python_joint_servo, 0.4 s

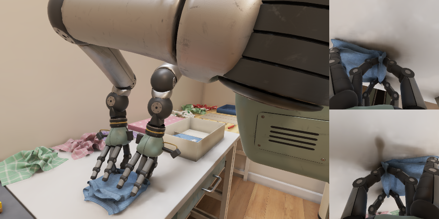R joints 104 8 -115 117 -57 -6 100, 397 42 21, 9 15 -98, -13 98 14, 2, tips 0 -6 144, 23 96 135, 0 14 145, -23 98 133. L joints 104 5 -122 85 -70 27 -96, 493 52 21, -21 12 -97, 11 -98 -14, 3, tips 0 4 144, 23 -97 134, 0 -16 145, -23 -97 134. Torso joints 648. Base. Camera 66 456 352, 54 -82 -19, -83 -55 5
right.servo_j([1.808, 0.131, -2.004, 2.044, -0.995, -0.103, 1.741])
right.gripper.move(0.002)
right.move_thumb(0.000, -0.006, 0.144)
right.move_index(0.023, 0.096, 0.135)
right.move_middle(0.000, 0.014, 0.145)
right.move_ring(-0.023, 0.098, 0.133)
left.servo_j([1.809, 0.079, -2.135, 1.481, -1.215, 0.467, -1.671])
left.gripper.move(0.003)
left.move_thumb(0.000, 0.004, 0.144)
left.move_index(0.023, -0.097, 0.134)
left.move_middle(0.000, -0.016, 0.145)
left.move_ring(-0.023, -0.097, 0.134)
torso.move(0.648)
base.move(0.000, 0.000, 0.000)

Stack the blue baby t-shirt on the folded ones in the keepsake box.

right.servo_j([1.811, 0.129, -2.000, 2.045, -1.001, -0.097, 1.745])
right.gripper.move(0.000)
right.move_thumb(0.000, 0.011, 0.135)
right.move_index(0.023, 0.084, 0.142)
right.move_middle(0.000, -0.012, 0.132)
right.move_ring(-0.023, 0.089, 0.140)
left.servo_j([1.810, 0.083, -2.134, 1.483, -1.214, 0.468, -1.672])
left.gripper.move(0.000)
left.move_thumb(0.000, -0.013, 0.134)
left.move_index(0.023, -0.087, 0.140)
left.move_middle(0.000, 0.011, 0.132)
left.move_ring(-0.023, -0.089, 0.140)
